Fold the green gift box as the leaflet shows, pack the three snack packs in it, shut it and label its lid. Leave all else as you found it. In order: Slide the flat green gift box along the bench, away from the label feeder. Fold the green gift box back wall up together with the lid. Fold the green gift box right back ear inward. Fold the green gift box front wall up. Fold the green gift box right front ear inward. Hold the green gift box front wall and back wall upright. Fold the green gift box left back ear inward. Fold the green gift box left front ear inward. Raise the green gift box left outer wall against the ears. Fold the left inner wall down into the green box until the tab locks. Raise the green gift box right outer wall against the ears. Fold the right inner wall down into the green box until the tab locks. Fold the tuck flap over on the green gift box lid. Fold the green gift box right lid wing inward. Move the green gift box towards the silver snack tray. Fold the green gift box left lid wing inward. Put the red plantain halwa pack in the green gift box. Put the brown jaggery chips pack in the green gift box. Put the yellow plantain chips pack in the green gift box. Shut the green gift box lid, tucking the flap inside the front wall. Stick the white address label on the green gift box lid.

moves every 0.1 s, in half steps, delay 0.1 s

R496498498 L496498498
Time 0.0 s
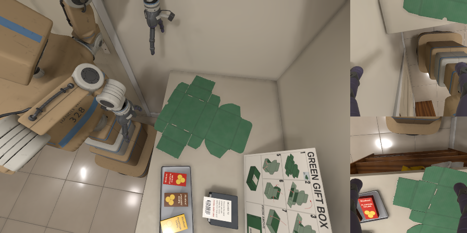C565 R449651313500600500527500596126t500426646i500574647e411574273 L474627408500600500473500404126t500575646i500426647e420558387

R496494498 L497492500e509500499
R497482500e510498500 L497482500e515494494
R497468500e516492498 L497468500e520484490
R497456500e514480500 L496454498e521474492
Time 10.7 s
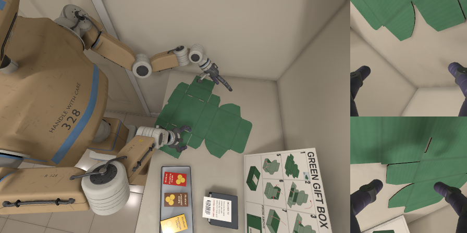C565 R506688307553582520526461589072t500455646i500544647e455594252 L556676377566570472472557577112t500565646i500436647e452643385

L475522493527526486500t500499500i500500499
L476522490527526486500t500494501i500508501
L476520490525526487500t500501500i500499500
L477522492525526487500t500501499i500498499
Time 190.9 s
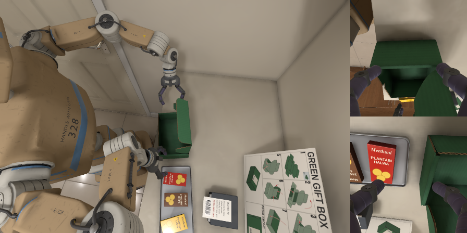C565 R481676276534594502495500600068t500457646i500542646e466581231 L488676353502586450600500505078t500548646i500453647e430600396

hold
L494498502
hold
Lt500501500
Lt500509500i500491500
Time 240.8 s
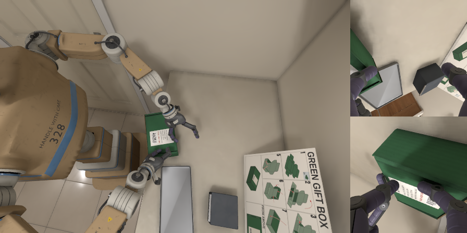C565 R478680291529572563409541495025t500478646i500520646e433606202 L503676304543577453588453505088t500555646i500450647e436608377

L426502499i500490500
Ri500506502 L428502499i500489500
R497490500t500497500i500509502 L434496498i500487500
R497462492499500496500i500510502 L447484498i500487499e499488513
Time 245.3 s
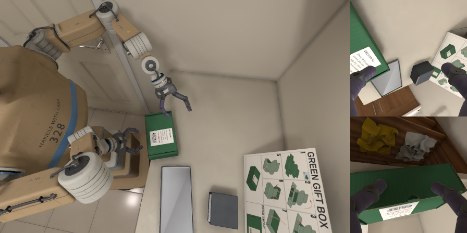C565 R445688307551578535477473593063t500460646i500540646e441596258 L496656329543576452588453505093t500555646i500445646e431595405

R535524507503508505500
R547514508503506500500
R550502511502510499500 L501502494
R548496515500512500500 L523524477500502500500
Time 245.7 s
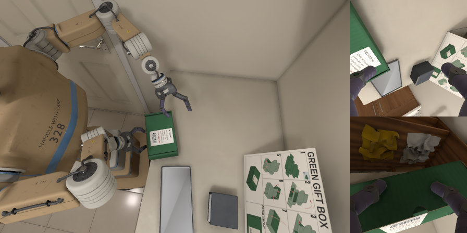C565 R452694309550580533487469594063t500460646i500540646e443601253 L496656329543576452588453505093t500555646i500445646e431595405

R550496516500514500500e499498506 L546550455500506500500
R552496514500514500500 L558564444500508500500
R548496512502512499500i500499501 L557560445500506500500
R527496507502508499500 L533536464
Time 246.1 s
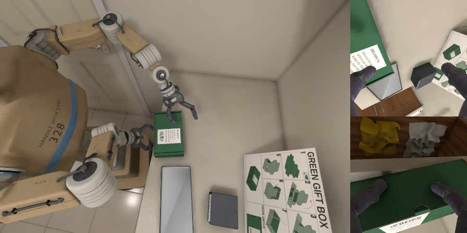C565 R463694312553580528497470595063t500460646i500540646e443601255 L505665321541577451589454501093t500555646i500446646e435601392

R508496501 L510512486500500497500
hold
hold
hold
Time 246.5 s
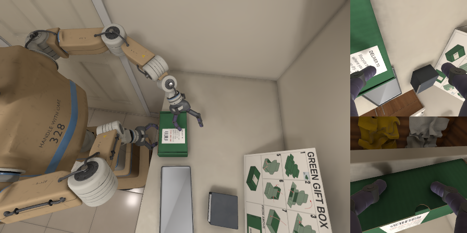C565 R467693313554580526500469595063t500460646i500539647e443602255 L509670317541577450588453500093t500555646i500446646e436605384

hold
R499498498
R499500498
hold
Ri500501499
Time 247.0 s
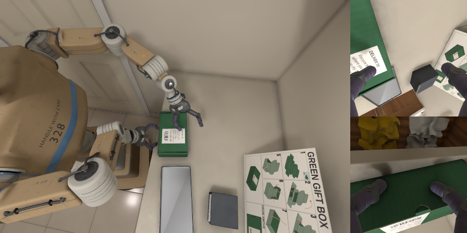C565 R467694313554580526500469595062t500460646i500539647e443602255 L509670317541576450588453500093t500555646i500446646e436605384

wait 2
L504522502
L505542504500502500500
L481536501
L451510500
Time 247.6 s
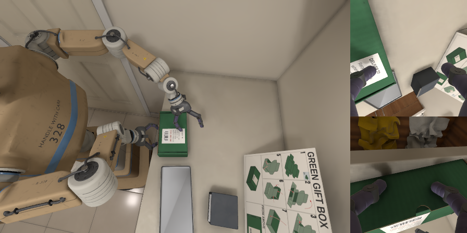C565 R467694313554580526500469595063t500460646i500540646e443602255 L510675317540577450588453500093t500555646i500446646e436608382

L431504500
L427502501i500493500
L428500499i500492500
L431498500i500491500
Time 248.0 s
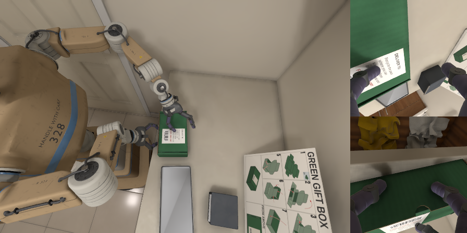C565 R467694313554580526500469595063t500460646i500540646e443602255 L499676317541576450588453500087t500555646i500451646e435608393

L443484499i500490500
L463472497i500491500
L518472484i500498500
L571482472i500503500
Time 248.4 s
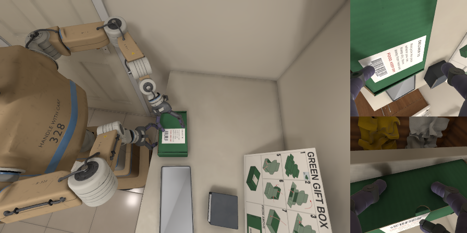C565 R467694313554580526500469595063t500460646i500540646e443602255 L489674317541576450588453500096t500555646i500442647e433607399

L596492459i500504500
L592498457i500503500
R496496498 L563514465
Ri500499500 L533526474
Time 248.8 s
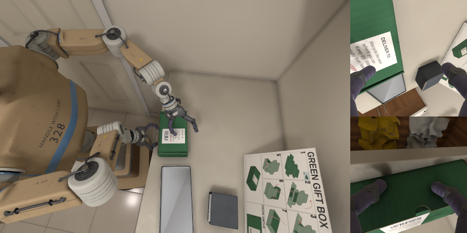C565 R467694313554580526500469595063t500460646i500540646e443602255 L506672310540577450589454499093t500555646i500445647e436607380

L489522488
L452508498
R498498501 L432504502
L428502502i500493500e500498559
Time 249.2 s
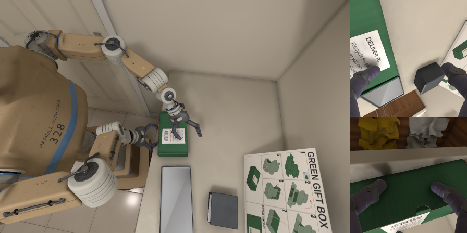C565 R467694313554580526500469595063t500460646i500540646e443602255 L506676306540577450588453500086t500555646i500452647e436609376

L427502501i500492500e499496547
L431498500i500491499
L441486500i500490499
R493492497 L460470506i500491499
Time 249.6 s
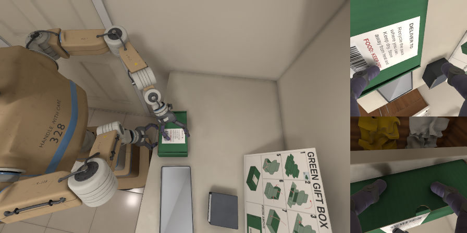C565 R467694313554580526500469595063t500460646i500540646e443602255 L492676307541576450588453500089t500555646i500449647e436609387

R474470487 L496454532i500498500
R456446473e498456497 L530444560i500503500
R465432454 L546440575
R484428440 L548440578i500503500
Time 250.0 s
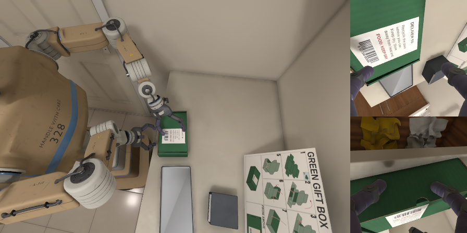C565 R462688310554580527500469595063t500460646i500540646e442597254 L491668313541576450588453500095t500555646i500443646e434604394

R498434428 L547442577
R500438421 L547442572
R502444417 L527462545
R503448414e475462395 L507484517
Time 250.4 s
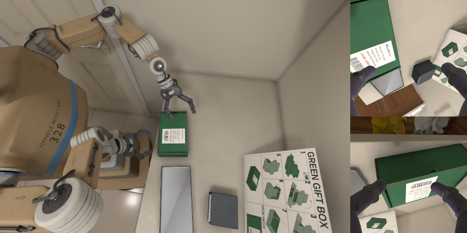C565 R461675296554580527500469595063t500460646i500540646e441586239 L502656329540576450588453500093t500555646i500445646e432597401

R505456410 L498496501
R504462416
R503478449
R500490483
